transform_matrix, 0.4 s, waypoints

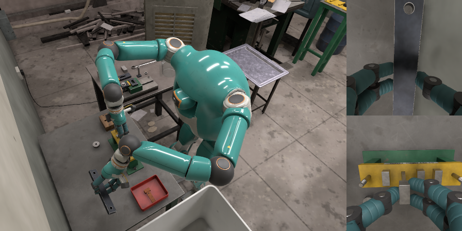R 471 -23 153, -1 2 -100, -2 100 2, 8, tips 0 -12 145, 12 13 146, -12 12 147. L 646 190 163, 52 -4 -85, 85 -1 52, 21, tips 0 20 145, 12 -18 146, -12 -18 146. Base. Camera 699 645 1033, -41 -53 -74, -83 56 5
right matrix: -1.000 -0.022 -0.010 0.471 -0.023 1.000 0.019 -0.023 0.009 0.019 -1.000 0.153; gripper: 0.008; thumb: 0.000 -0.012 0.145; index: 0.012 0.013 0.146; middle: -0.012 0.012 0.147
left matrix: 0.028 0.855 0.518 0.646 0.999 -0.007 -0.043 0.190 -0.033 0.519 -0.854 0.163; gripper: 0.021; thumb: 0.000 0.020 0.145; index: 0.012 -0.018 0.146; middle: -0.012 -0.018 0.146
base: 0.000 0.000 0.000

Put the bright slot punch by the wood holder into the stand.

right matrix: -1.000 -0.023 -0.010 0.471 -0.023 1.000 0.019 -0.023 0.010 0.019 -1.000 0.150; gripper: 0.000; thumb: 0.000 0.004 0.137; index: 0.012 0.001 0.141; middle: -0.012 -0.001 0.141
left matrix: 0.028 0.854 0.519 0.645 0.999 -0.007 -0.043 0.190 -0.033 0.520 -0.854 0.164; gripper: 0.006; thumb: 0.000 -0.013 0.128; index: 0.012 0.009 0.132; middle: -0.012 0.010 0.131
